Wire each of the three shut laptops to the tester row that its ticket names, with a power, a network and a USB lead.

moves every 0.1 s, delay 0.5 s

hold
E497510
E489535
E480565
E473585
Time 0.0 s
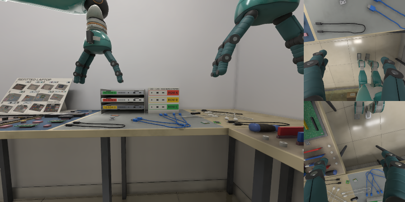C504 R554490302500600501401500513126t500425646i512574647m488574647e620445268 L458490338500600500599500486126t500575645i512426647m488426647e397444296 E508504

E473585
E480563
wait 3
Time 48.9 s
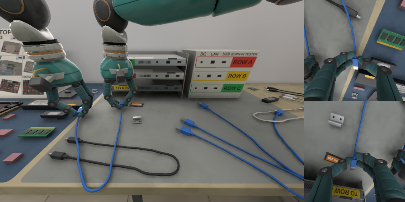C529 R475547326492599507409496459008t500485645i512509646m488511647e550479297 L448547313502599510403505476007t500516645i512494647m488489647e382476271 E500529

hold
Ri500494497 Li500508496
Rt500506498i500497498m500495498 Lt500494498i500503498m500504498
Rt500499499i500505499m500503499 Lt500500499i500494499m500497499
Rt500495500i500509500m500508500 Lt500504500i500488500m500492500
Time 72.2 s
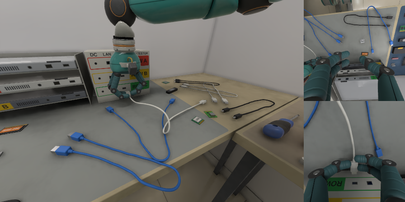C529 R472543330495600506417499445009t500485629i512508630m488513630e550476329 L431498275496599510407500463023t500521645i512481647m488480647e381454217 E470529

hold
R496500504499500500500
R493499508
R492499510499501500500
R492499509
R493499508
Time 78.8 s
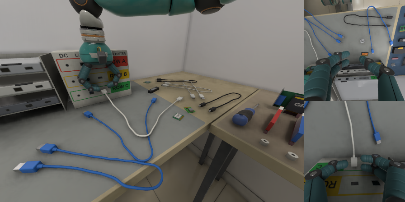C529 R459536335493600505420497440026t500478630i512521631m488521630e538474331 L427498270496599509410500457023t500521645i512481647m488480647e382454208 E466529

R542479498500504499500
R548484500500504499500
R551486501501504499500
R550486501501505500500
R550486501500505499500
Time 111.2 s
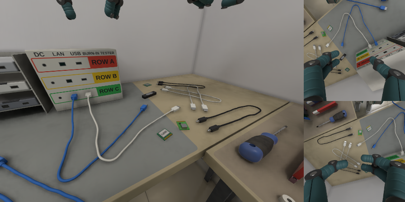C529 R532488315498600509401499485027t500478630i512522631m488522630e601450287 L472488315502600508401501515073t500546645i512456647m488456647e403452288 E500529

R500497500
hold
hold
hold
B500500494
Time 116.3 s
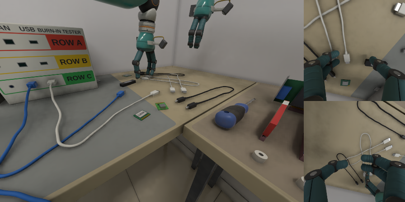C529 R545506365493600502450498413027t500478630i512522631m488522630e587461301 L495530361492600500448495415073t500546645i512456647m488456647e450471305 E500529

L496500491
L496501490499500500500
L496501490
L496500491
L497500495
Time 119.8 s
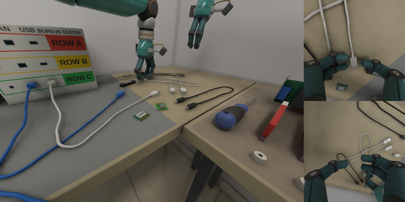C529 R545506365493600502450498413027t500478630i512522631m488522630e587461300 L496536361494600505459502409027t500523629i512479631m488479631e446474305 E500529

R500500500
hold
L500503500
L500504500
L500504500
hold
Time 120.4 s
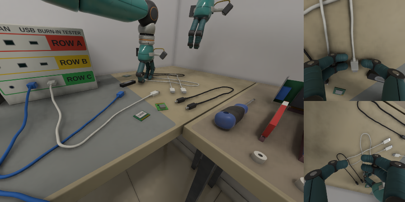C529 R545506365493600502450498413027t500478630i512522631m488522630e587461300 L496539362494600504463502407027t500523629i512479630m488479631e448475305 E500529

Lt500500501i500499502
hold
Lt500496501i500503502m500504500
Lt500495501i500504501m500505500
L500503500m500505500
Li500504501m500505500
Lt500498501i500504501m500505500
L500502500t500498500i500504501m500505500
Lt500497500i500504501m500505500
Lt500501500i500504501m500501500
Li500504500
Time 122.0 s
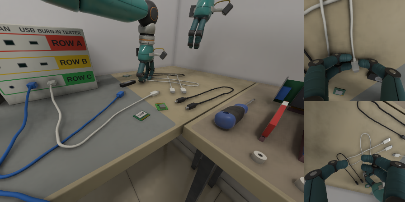C529 R545506365493600502450498413027t500478630i512522631m488522630e587461301 L496539362494600504463502407013t500517629i512488630m488487631e448475305 E500529

Lt500493498i500503499m500505498
Lt500489495i500506496m500508496
L499498499t500488494i500508496m500510496
L499491499t500488494i500508496
L499485498
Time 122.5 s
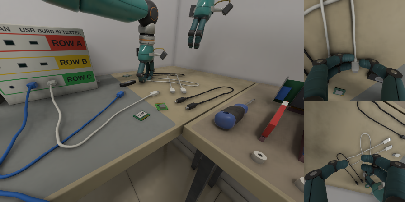C529 R545506365493600502450498413027t500478630i512522631m488522630e587461300 L496539362494600504463502407012t500518629i512492630m488486631e448475305 E500529

L498484495i500509495m500510495
L494484486t500488493m500511495
L488483475e466490500
L484484467e460490498
L484486463e461492495
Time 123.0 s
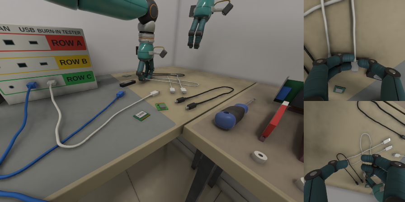C529 R545506365493600502450498413027t500478630i512522631m488522630e587461300 L496536361494600504463502407008t500515629i512492630m488487631e447475305 E500529

L485488461e465494494
L485491461e468495493
L487494466
L490494475
L495496485
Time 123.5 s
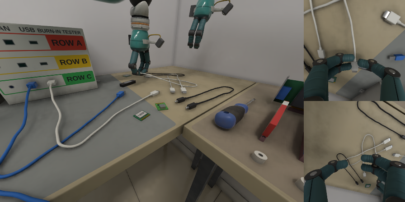C529 R545506365493600502450498413027t500478630i512522631m488522630e587461300 L490528350494600505462502407008t500515629i512492630m488487631e434470305 E500529

hold
L500501499499500500500
hold
L500500500
hold
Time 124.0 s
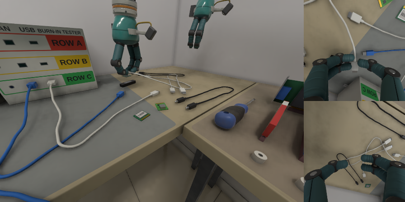C529 R545506365493600502450498413027t500478630i512522631m488522630e587461300 L483523333494600505462503407008t500515629i512492630m488487631e418468302 E500529

L502500501500501500500 B500500502
L505500501 B500500505
L508500501500502500500 B500500508
L510500502500502500500 B500500511
L512500502500503500500 B500500513
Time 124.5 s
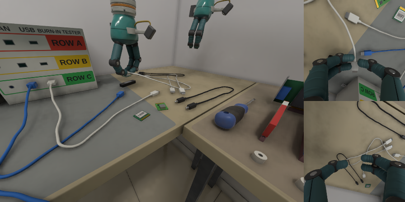C529 R545506365493600502450498413027t500478630i512522631m488522630e587461300 L483523332494600504462502407008t500515629i512492630m488487631e417468301 E500529

L514500502500503500500 B500500516
L517500502500504499500 B500500518
L518500501500504499500 B500500520
L519500501501504500500 B500500521
L520500501501505500500 B500500522
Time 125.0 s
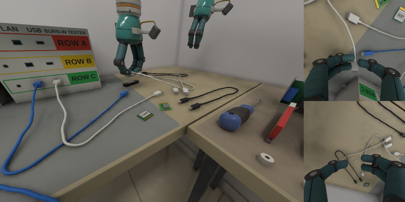C529 R545506365493600502450498413027t500478630i512522631m488522630e588461300 L487524333494600504460502408008t500515629i512492630m488487631e421468303 E500529

L521500501500505500500 B500500523
L521500501500504500500 B500500523
L520500500500504500500 B500500523
L519500499500505500500 B500500522
L518500499500504500500e517496501 B500500521
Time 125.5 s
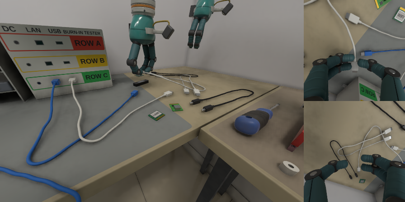C529 R545506365493600502450498413027t500478630i512522631m488522630e587461300 L497524333495600506452502412008t500515629i512492630m488487631e430468305 E500529

L517500499500504500500 B500500519
L515499500500503500500 B500500517
L513500499500503500500 B500500514
L510500499 B500500511
L508500499500502499500 B500500509
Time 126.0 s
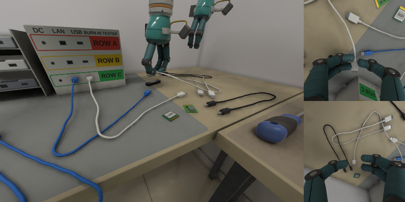C529 R545506365493600502450498413027t500478630i512522631m488522630e588461300 L507524333495600506446502416008t500515629i512492630m488487631e439469306 E500529

L505500500 B500500506
hold
L501500500
hold
hold
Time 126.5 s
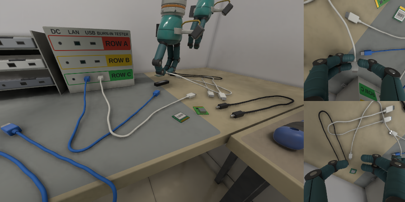C529 R545506365493600502450498413027t500478630i512522631m488522630e587461300 L514524333495600506442502419008t500515629i512492630m488487631e446468306 E500529

hold
R496520506500501500500
R492540512500502500500
R491551515500503500500
R492545515
R495528509501502500500
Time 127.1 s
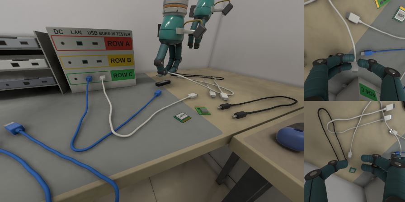C529 R545506365493600502450498413027t500478630i512522631m488522630e587461300 L515524333496600506441502419008t500515629i512492630m488487631e447468306 E500529

R498509502
R500500500
hold
R500501501
R498507503500501500500
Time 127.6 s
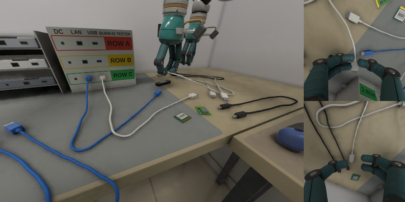C529 R542525370493600502448498415027t500478630i512522631m488522630e580471303 L515524333496600506441502419008t500515629i512492630m488487631e447468305 E500529

R497514506499503500500
R497517506499503500500
R497517505500502500500
R498515503
R500513501
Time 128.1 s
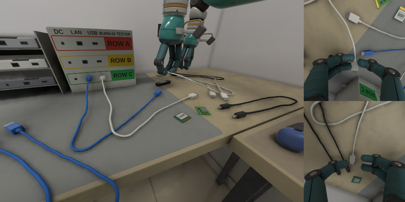C529 R541527371493600503447499415027t500478630i512522631m488522630e579472303 L515524333496600506441502419008t500515629i512492630m488487631e447468306 E500529

R500511500
R500510500
R500507500
R500505500
hold
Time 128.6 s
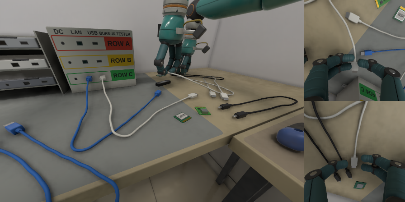C529 R540535374493600502443498418027t500478630i512522631m488522630e573476304 L515524333496600506441502419008t500515629i512492630m488487631e447468306 E500529

hold
Rt500504500i500496500m500496500
Rt500505500m500495500
hold
R500503499i500496501m500495500
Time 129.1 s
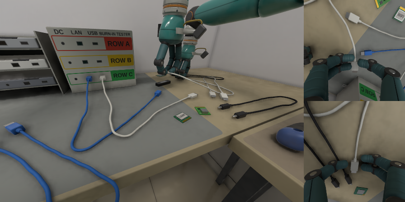C529 R540539374493600503443498418027t500478629i512522630m488522630e573478304 L515524333496600506441502419008t500515629i512492630m488487631e447468306 E500529

R500503499t500503500i500496501m500495500
Ri500496501m500495500
Rt500503500i500496500m500495500
Rt500504500i500496501m500495500
Rt500499501i500496501m500501500
Ri500496501
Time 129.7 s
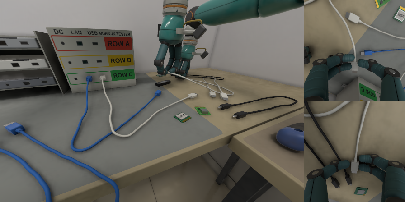C529 R540539374493600503443499418018t500481629i512517630m488516631e573478303 L515524333496600506441502419008t500515629i512492630m488487631e447468306 E500529

Rt500498500i500495500m500501499
Ri500495500
Rt500503499i500499500m500497499
Rt500508497i500497498m500494497
Rt500512495i500494497m500491496
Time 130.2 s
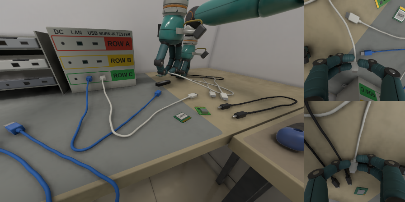C529 R540539374493600503444498418012t500483629i512512630m488513631e573478303 L515524333496600506441502419008t500515629i512492630m488487631e447468306 E500529

Rt500512494i500492496m500490495
hold
Rt500512494
hold
hold
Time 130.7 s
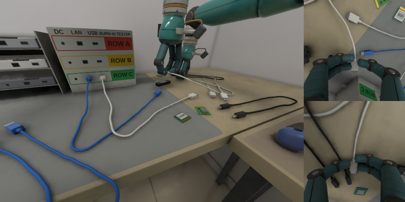C529 R540539374493600503443498418010t500484629i512509630m488513630e573478303 L515524333496600506441502419008t500515629i512492630m488487631e447468306 E500529

hold
hold
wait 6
R500496499
R500490499
R502484499500501500500 L502497502500501500500
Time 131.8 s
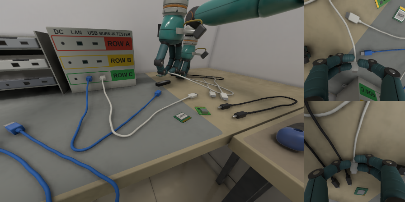C529 R540539374493600503443499418009t500485629i512508630m488513630e573478303 L515524333496600506441502419008t500515629i512492630m488487631e447468306 E500529

R505483499500502500500 L505494504500502500500
R510483498500503500500e513488498 L512488508500504500500
R515483496500505500500 L518482512500507500500
R519482495500505500500 L520477515500508500500
R519480495499506500500 L520476515501508501500
R517476497499507501500 L516475512501508501500
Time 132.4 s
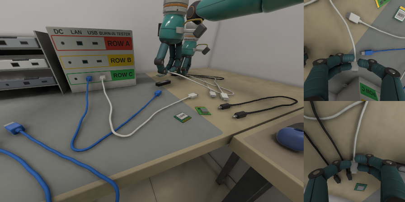C529 R540535374493600503443498418009t500485629i512508630m488513631e574476303 L516523333496600506440502420008t500515629i512492630m488487631e447468306 E500529

R514471498500508500500 L512475509500509500500
R513468500500508500500 L509475508500509500500
R512467500500508500500 L508475507501508500500
R512466500500508500500 L507474506501508500500
R511467498500508500500 L505475503500508500500
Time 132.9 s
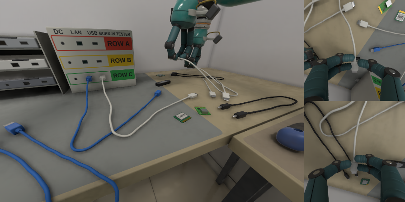C529 R549525372494600503435498424009t500485629i512508630m488513631e583471302 L525512340496600506430502428008t500515629i512492630m488487631e459462304 E500529

R509466496500507500500 L504475499500509500500
R506466494500506499500 L502474494500509500500
R505465493500506499500e504480495 L501474492500509500500
R504467493500506500500 L500475491500508500500
R503473494499505500500 L500480492500506500500
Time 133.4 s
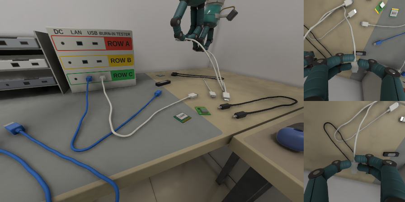C529 R556505371494600504424498436009t500485629i512508630m488513631e588461300 L530497343497600507419502441008t500515629i512492630m488487631e469453300 E500529

R503481496499503500500 L500486495500505500500
R501490498500502500500 L500493498
hold
hold
hold
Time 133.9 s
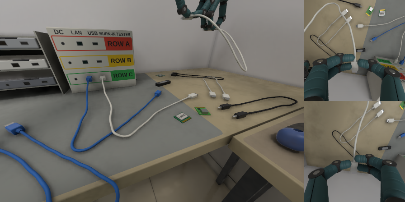C529 R559489368495600505417498444009t500485629i512508630m488513631e589453299 L530485340498600508411502454008t500515629i512492630m488487631e469447299 E500529

hold
hold
hold
hold
hold
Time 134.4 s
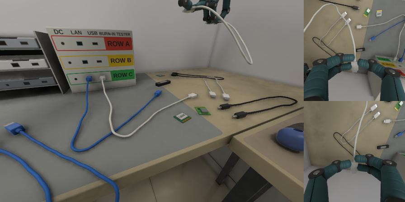C529 R559486367495600505416498446009t500485629i512508630m488513631e589451298 L530483339498600507410502457008t500515629i512492630m488487631e469445299 E500529

hold
hold
hold
hold
hold
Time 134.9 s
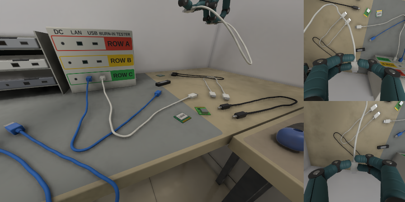C529 R559486367495600505416498446009t500485629i512508630m488513631e589451298 L530483339498600507410502456008t500515629i512492630m488487631e469445299 E500529

hold
hold
hold
hold
hold
hold
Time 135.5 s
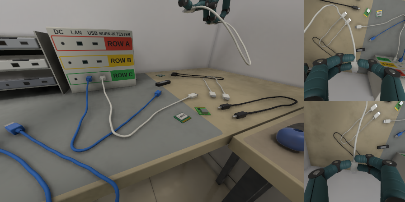C529 R559486367495600505416498446009t500485629i512508630m488513631e589451298 L530483339498600507410502456008t500515629i512492630m488487631e469445299 E500529

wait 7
R486498482500505500500 L481499492500506500500e471499508
R473496463500510500500 L463498485500513500500e446495512
R467495454500512500500e522499490 L453499481499516500500e438492510
R467494453500512500500e516489490 L453499480499516500500
R468496453499512500500e511488492 L454499480499515500500e444496500
R468496454499513501500e505491495 L455498481499516500500e448492494
R467495454499513501500 L455499481499516500500
R467495454499512500500 L454499480499516500500
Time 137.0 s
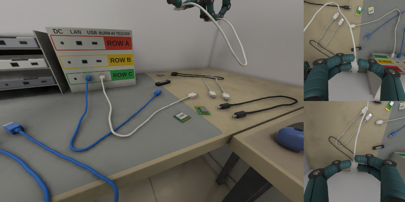C529 R552485357495600506411499454009t500485629i512508630m488513631e594452296 L521482335499600508405502468008t500515629i512492630m488487631e458444301 E500529

R467495455499512500500 L455498481499515501500
R470496458499511500500 L459498483499514501500
R481497473499507501500 L474499489499509500500
L491500496
R500500500
